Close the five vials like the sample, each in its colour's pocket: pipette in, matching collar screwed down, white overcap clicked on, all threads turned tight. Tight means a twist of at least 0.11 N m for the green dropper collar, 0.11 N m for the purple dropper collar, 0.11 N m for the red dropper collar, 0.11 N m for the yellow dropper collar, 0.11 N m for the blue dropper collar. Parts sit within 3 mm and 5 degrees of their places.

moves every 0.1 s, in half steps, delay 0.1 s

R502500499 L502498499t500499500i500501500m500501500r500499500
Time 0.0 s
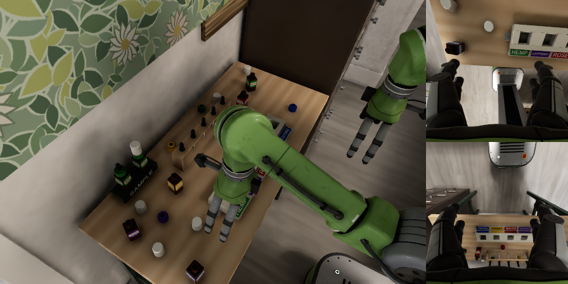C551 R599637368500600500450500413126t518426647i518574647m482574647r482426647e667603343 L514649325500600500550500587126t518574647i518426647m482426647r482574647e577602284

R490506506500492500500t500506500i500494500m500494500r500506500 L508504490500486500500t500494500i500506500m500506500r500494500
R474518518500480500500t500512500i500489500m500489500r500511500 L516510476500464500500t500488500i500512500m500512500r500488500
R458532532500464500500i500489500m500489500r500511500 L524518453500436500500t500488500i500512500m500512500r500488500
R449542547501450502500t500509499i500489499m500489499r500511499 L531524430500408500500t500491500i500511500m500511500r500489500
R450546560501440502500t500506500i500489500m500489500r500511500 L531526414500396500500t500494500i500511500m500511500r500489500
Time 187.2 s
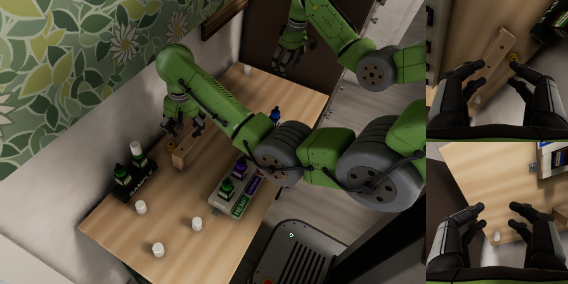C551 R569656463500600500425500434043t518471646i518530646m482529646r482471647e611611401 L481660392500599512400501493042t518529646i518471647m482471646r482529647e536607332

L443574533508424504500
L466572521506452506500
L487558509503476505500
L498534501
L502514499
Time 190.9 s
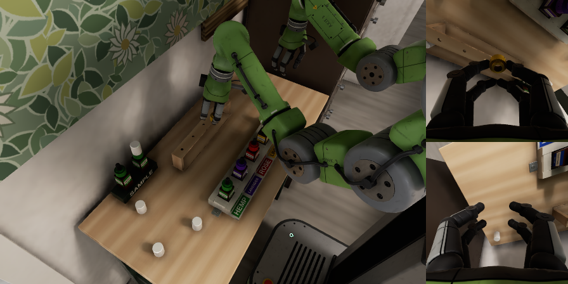C551 R569656463500600500425500434043t518471646i518530646m482529646r482471647e611611401 L504651400482598501499501400024t518521647i518481646m482491643r482508643e550611334

L632492496499406498500i500509497
L628500497499410498500t500493498
L620508497499416498500
L590520495499436498500i500511496m500501499r500499499
L560528496501458497500m500502499
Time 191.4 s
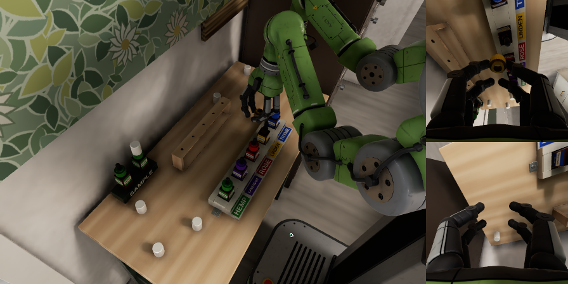C551 R569656463500600500425500434043t518471646i518530646m482529646r482471647e611611401 L537651399487598488571501429024t518521647i518481647m482488644r482510644e561611334

L529522497501478497500t500492497
Li500512496m500502500r500499500
Lt500491497r500498500
Li500513495m500502499
hold
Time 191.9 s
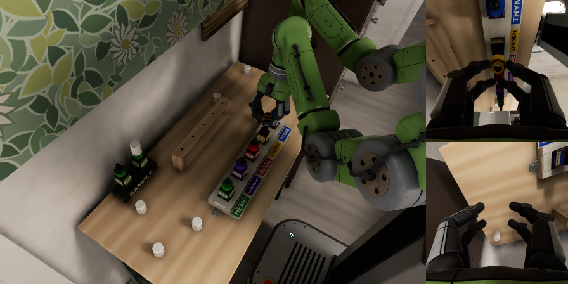C551 R569656463500600500425500434043t518471646i518530646m482529646r482471647e611611401 L542655399490598486580500440023t518521647i518481646m482491643r482508643e563613334

Li500512496
Lt500492497i500511496m500499500r500501500
L501500497m500498501
L501508497
L499520496i500512496m500500501
L501532494t500491497i500513495m500502499r500498499
L501536494t500490497i500514495m500503499
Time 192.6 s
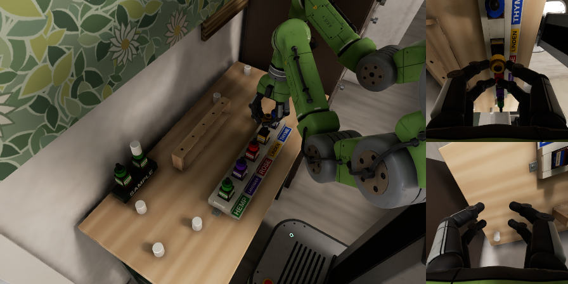C551 R569656463500600500425500434043t518471646i518530646m482529646r482471647e611611401 L542657399490598486580500440023t518521646i518481646m482490643r482509643e563614334

L501536497
L501536497m500501500r500499500
L501526497500502500500
L501510497500506500500t500491497i500512495m500499500r500500501
L499500498501522502500t500492497i500512496r500501500
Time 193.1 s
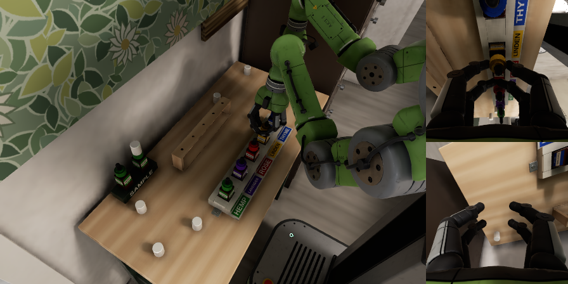C551 R569656463500600500425500434043t518471646i518530646m482529646r482471647e611611401 L542666398490598486579500439023t518521646i518481646m482492643r482507642e563617332

L497500499502544499500i500511496m500498500r500501500
L495500503500572500500t500493498
L494500506500596500500t500492498i500513496m500501500
L497500509500610500500t500490497i500515495m500503499r500497499
L498500511500614500500m500504499
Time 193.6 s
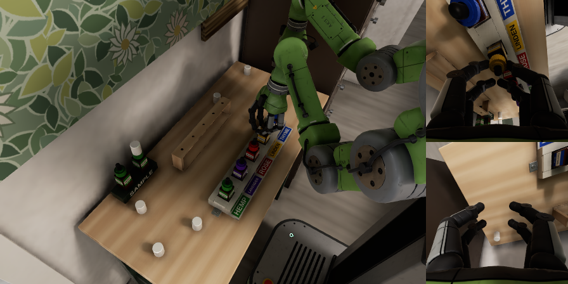C551 R569656463500600500425500434043t518471646i518530646m482529646r482471647e611611401 L541667400484598493540500408023t518521646i518481646m482491643r482508643e564618329

L501502512500616500500m500502500
L504502509502616499500t500491497i500514495m500500501r500499500
L508500509502614499500t500492498i500513496m500499501r500501501
L510500508500614500500t500493498i500512496m500498500r500502501
L511502505501616502500i500511497m500498500r500503501
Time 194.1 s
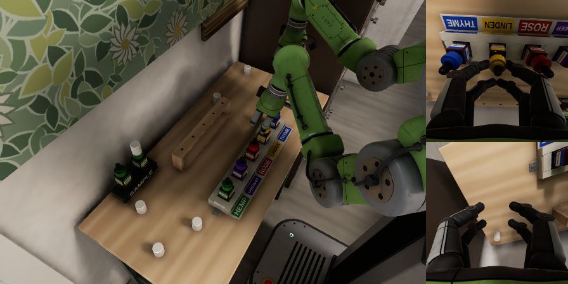C551 R569656463500600500425500434043t518471646i518530646m482529646r482471647e611611401 L542667404487599510440500420023t518520646i518481646m482492643r482507643e564619323

L512502504500616500500t500494498i500509497m500497501r500503501
L514500500500614500500m500497501r500503501
L514500496500616500500
L513502494502616499500i500510497m500499500r500501500
L512502492502616499500t500493497i500512496m500501499r500499499
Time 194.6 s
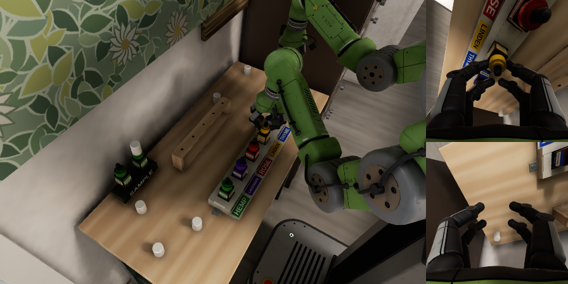C551 R569656463500600500425500434043t518471646i518530646m482529646r482471647e611611401 L546667406502599517401500514024t518520647i518481646m482489644r482510644e563619322

L509500489500614500500t500492498i500513496m500503499r500497499
L510500486500614500500t500492497i500514495m500504498r500496498
L507502486500616500500t500489497i500517494m500506498r500494498
L504502485500616500500
L502500484500616500500t500490497i500515495m500502500r500498500
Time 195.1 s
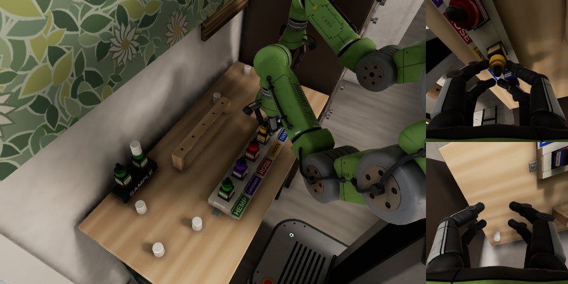C551 R569656463500600500425500434043t518471646i518530646m482529646r482471647e611611401 L549667403516599506464500593023t518520646i518481646m482492642r482507642e561616326

L499500481500616500500t500491497i500514495m500500501r500500501
L496500483500616500500t500492498i500513496m500498501r500502501
L493500486500616500500t500494498i500511497m500497501r500503501
L491500487500616500500i500509497m500496501r500504501
L489502488500616500500t500495498i500508497m500496501r500504501
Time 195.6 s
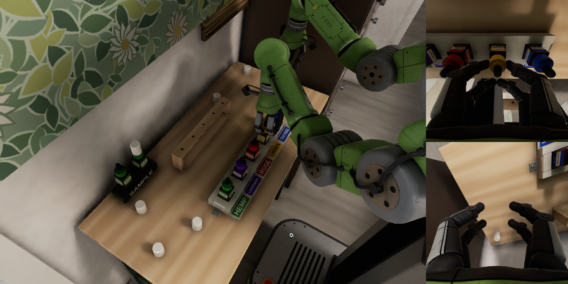C551 R569656463500600500425500434043t518471646i518530646m482529646r482471647e611611401 L548667399513599489564500577023t518520647i518481646m482491643r482508643e560611332

L490500492500590500500
L495500496499544498500t500494498i500510497m500501500r500499500
Lt500491497i500514495m500505498r500495498
L501500497500502500500t500488497i500517494m500508497r500492497
L501500497t500489496
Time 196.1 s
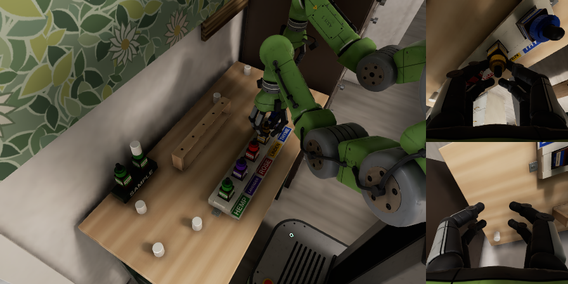C551 R569656463500600500425500434043t518471646i518530646m482529646r482471647e611611401 L546667398505598483597500525024t518521646i518481646m482489644r482510644e561608333

Lt500488496
Lt500494498i500509497m500501499r500499499
L501498497t500501500i500501500m500499500r500501500
Li500499500m500498500r500502500
Lt500502500i500498500m500497501r500503501
Lt500502500i500498500r500503501
L501500497t500503500i500497500m500496501r500504501
L503500498503486501500t500506500i500494500m500488502r500513502
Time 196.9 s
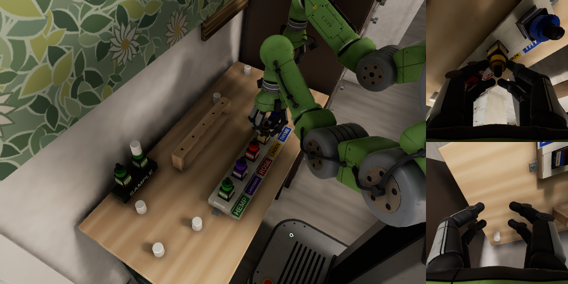C551 R569656463500600500425500434043t518471646i518530646m482529646r482471647e611611401 L546667398504598483597500524028t518523647i518479646m482490643r482509643e561608333

L506500498507462503500t500504500i500495500m500486503r500514503
L509502499511436505500t500502500m500487502r500513502
L511502502512410507500m500492502r500508502
L511500505510396508500r500505501
L510500508507390510500m500498501
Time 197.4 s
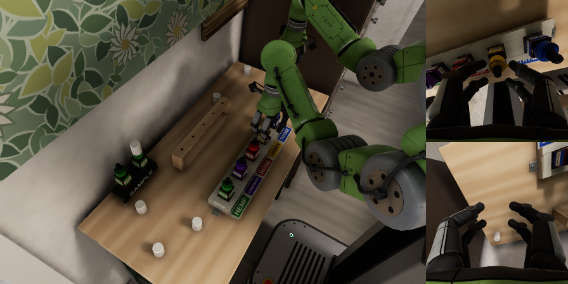C551 R569656463500600500425500434043t518471646i518530646m482529646r482471647e611611401 L548668399507600493570500571038t518527647i518474646m482475646r482524646e562612329

L509502511505390511500
L507502514503390512500m500499500
L503500515501390509500
L498498516501390504500r500501500
L494498513498388501500
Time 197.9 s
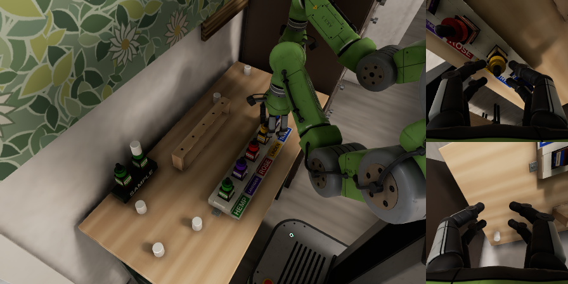C551 R569656463500600500425500434043t518471646i518530646m482529646r482471647e611611401 L549668403500600500477500597038t518527647i518474646m482473647r482526646e564615327

L491498511500388500500
L488500508500390500500
L487500506500390500500
L485498503500390500500
L484498501501390502500
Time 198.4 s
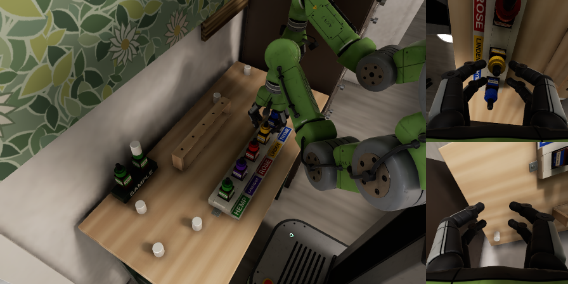C551 R569656463500600500425500434043t518471646i518530646m482529646r482471647e611611401 L546668406500600500405500531038t518527647i518474646m482473647r482527646e562615331

L485498496500390500500
L484498494500390500500
L484500491500390500500
L487500487500390500500
L490498485500390500500
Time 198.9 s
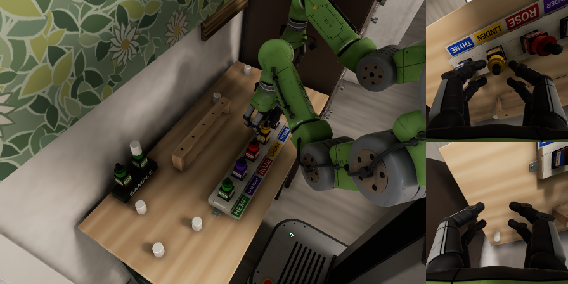C551 R569656463500600500425500434043t518471646i518530646m482529646r482471647e611611401 L542668405500600500423500436038t518527647i518474646m482473647r482527646e561616331

L493498483500390500500
L497498481500390500500
L498500479498390501500
L501500480498390501500
L505500482500390500500
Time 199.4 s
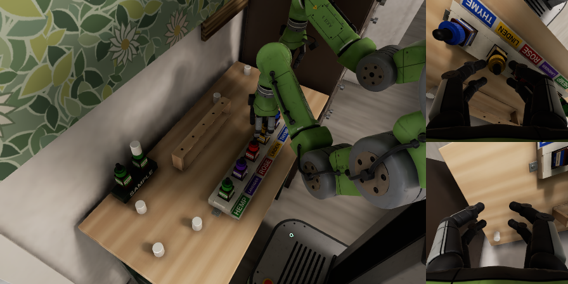C551 R569656463500600500425500434043t518471646i518530646m482529646r482471647e611611401 L540668401500600500514500401038t518527647i518474646m482473647r482527646e561618328

L506498484501400502500
L508498487501416502500
L508500490500442500500
hold
L501498497500494500500
